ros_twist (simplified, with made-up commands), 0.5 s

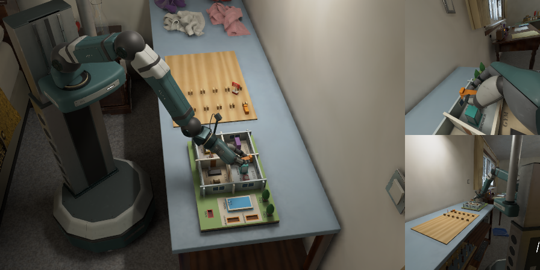R 743 288 112, 38 73 -57, 89 -46 0, 4, tips 15 33 124, 16 59 125, 7 45 63. Base. Camera 1306 -474 1214, -50 48 -72, 69 73 0

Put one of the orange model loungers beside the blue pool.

twist: {linear: {x: 0.178, y: -0.151, z: -0.016}, angular: {x: 0.00, y: 0.01, z: -0.25}}
gripper: {position: 0.000}
thumb: {thumb_x: 0.000, thumb_y: 0.000, thumb_z: 0.000}
index: {index_x: 0.000, index_y: 0.000, index_z: 0.000}
middle: {middle_x: 0.000, middle_y: 0.000, middle_z: 0.000}
cmd_vel: {linear: {x: 0.000, y: 0.000}, angular: {z: 0.000}}
